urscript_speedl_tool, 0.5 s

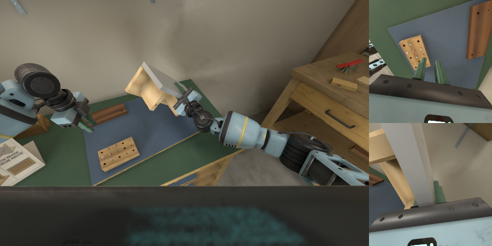R -41 363 507, -54 -15 83, 65 -69 30, 18. L -352 405 325, 9 99 9, -6 -9 99, 22. Base. Head 0 50. Camera 583, 0 77 64, 100 0 0

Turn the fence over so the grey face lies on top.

speedl(in_tool([-0.029, -0.103, -0.113, -0.07, -0.05, -1.33]), a=5) # right
rq_move(255) # right
speedl(in_tool([-0.151, 0.014, 0.144, 0.16, 0.11, 0.48]), a=5) # left
rq_move(204) # left
set_base([0.000, 0.000, 0.000])
set_head([0.00, 0.00])
